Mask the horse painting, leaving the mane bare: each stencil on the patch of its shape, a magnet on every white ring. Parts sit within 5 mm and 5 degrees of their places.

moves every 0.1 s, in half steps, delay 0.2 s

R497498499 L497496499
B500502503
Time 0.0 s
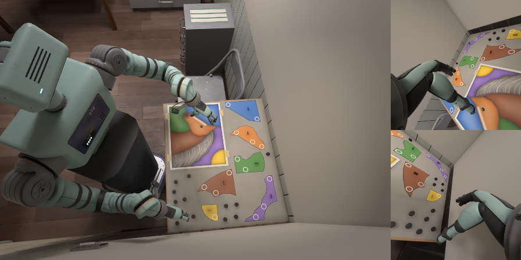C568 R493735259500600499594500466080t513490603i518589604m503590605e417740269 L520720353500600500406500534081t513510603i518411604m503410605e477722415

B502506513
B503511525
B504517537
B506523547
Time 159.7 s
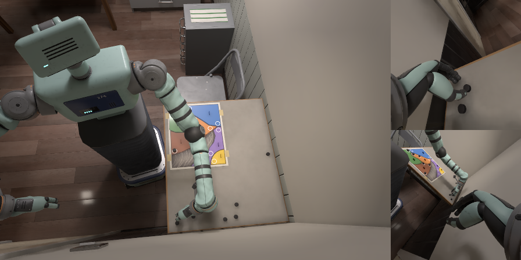C568 R393694264500600500600500504015t513525605i518553605m503554605e308677289 L501774259499600499583502556027t513481604i520441605m505441605e512730342

hold
hold
L501496504
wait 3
L498518501500498500500
L498536501t500498500i500503500m500502500
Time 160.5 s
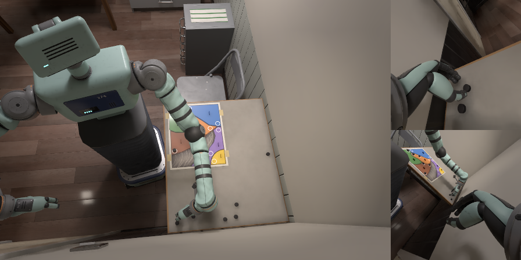C568 R393695264500600500600500504015t513525605i518553605m503554605e308677289 L501774259499600499583502556028t513481604i520441605m505441605e512730342

L498532501t500495500i500505500m500504500
L498516501m500504500
L499504503t500496500i500505500m500505500
Lt500497500
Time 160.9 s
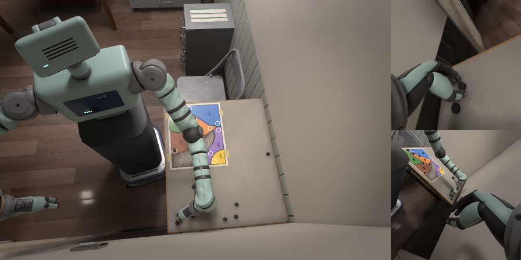C568 R393695264500600500600500504015t513525605i518553605m503554605e308677289 L501780259499600499582502557024t513479604i520443605m505442605e510732341

Lt500501500i500501500m500501500
Lt500494499i500503499m500503499
L499496503t501487497i499507498m500506498
L499488503t501483495i499509497m499508497
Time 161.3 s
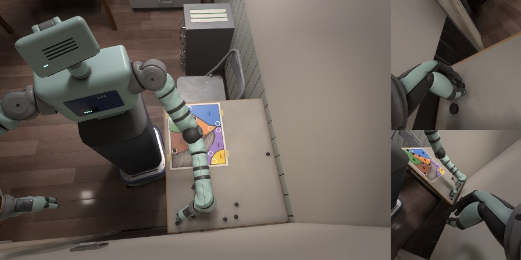C568 R393695264500600500600500504015t513525605i518553605m503554605e308677289 L501781259499600499582502557016t513476604i520447605m505447605e509732341

L501478504
L506466515
L510456529t501488496i499507498
L518460551t501490497i499506498m500506498
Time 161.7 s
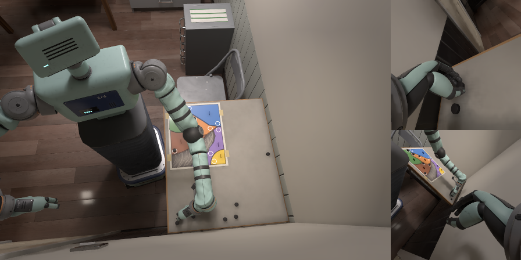C568 R393695264500600500600500504015t513525605i518553605m503554605e308677289 L501779259499600499582501557011t513473604i520449605m505448605e510732342

L527472571t501491497m500505498
L535482590t501492498i499505499
L539488604t500493498i499504499m501504499
L543492613t500494498m501503499
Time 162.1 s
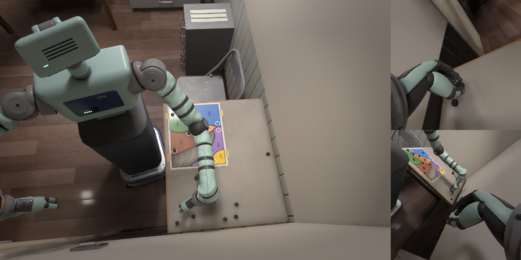C568 R393695264500600500600500504015t513525605i518553605m503554605e308677289 L505771269499600499582501557012t513473604i520449605m505448605e517733353

L545494619t500495498i500503499m500502499e528500609
L546496621t500496499i500502499m500502499e519496610
L545502619
L538514602t501493498i499503499m500503499
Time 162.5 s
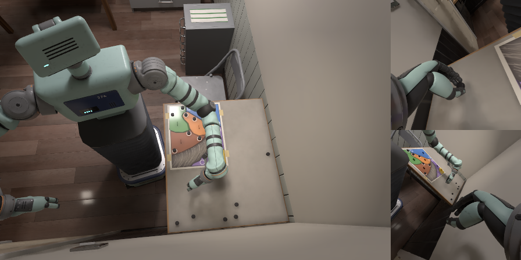C568 R393694264500600500600500504015t513525605i518553605m503554605e308677289 L514769293499600498582502557013t513474604i520449605m506448605e525734377

L531524581t501490498i499504499m500504499
L522528558501500502500t501490497
L515524536i499505498m500505498
L507512517t501493498i499505499m500504498
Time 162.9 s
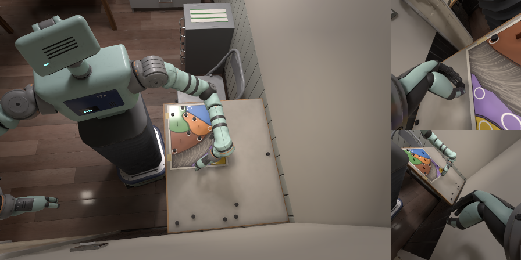C568 R393694264500600500600500504015t513525605i518553605m503554605e309677288 L522773316499600498582502557012t513474604i520449605m506448605e526733397

L502502506t500494498i500504499
Lt500494499
Lt500494499i499503499m499503499
Lt501495499
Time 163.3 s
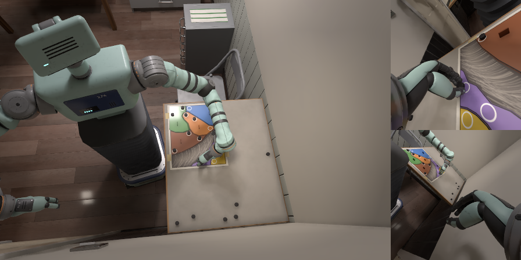C568 R393695264500600500600500504015t513525605i518553605m503554605e309677288 L524776321498600499582502557012t513474604i520449605m506448605e525733401

Li499502500m500502500
Lt501497499i500501500m500501500
hold
Lt500499499
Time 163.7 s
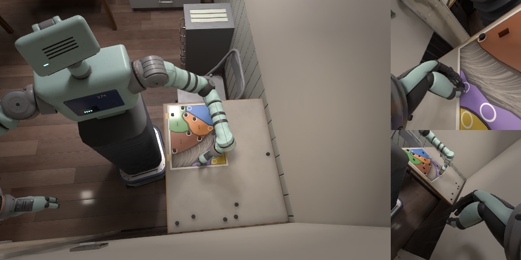C568 R393694264500600500600500504015t513525605i518553605m503554605e309677288 L524776321498600499582502557013t513474604i520449605m505448605e525733401

Lt500499500
L498502504i500501500m500501500
L498510504t500495499i500502499m500502499
L497512502
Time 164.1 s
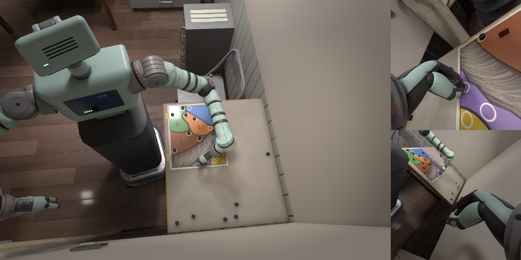C568 R393694264500600500600500504015t513525605i518553605m503554605e309677288 L524776321498600499582502557014t513475604i520449606m505448605e525733401

L497508502t500496499
L498504501
L498502501t500496499
L498500501t500498500i500501500m500501500
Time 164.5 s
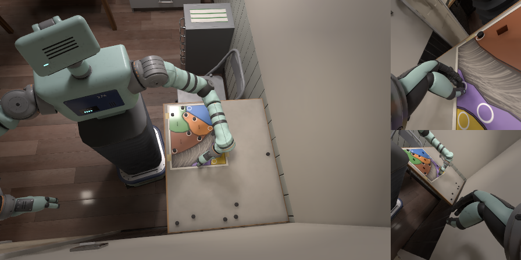C568 R393694264500600500600500504015t513525605i518553605m503554605e309677288 L524779321498600499582502557013t513474604i520449605m505448605e524735401

Lt501500500i500499500m500501500
Lt500501500m500499500
Lt500502500i500498500m500498500
Lt500502500i500497500m500497500
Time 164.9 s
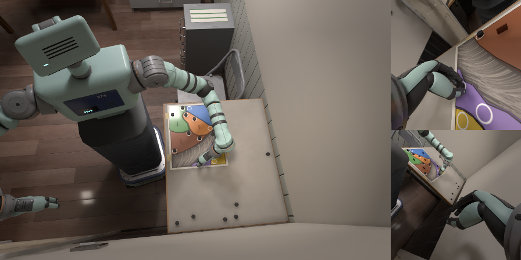C568 R393694264500600500600500504015t513525605i518553605m503554605e309677288 L524780321498600499582502557014t513475605i520449605m505448605e524735401

Lt500503500i500496500m500497500
Li500495500m500497500
Lm500497500
hold
hold
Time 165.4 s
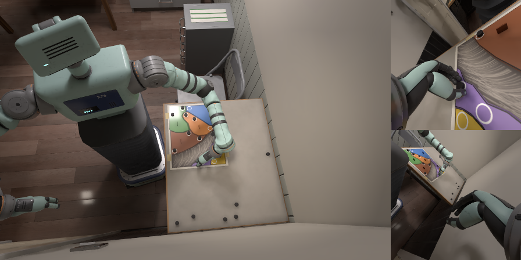C568 R393695264500600500600500504015t513525605i518553605m503554605e309677288 L524780321498600499582502557021t513478605i520445605m505444605e524735401

hold
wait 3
L499488503
L499478498t500502500i500498500m500498500
L497468488e509494489
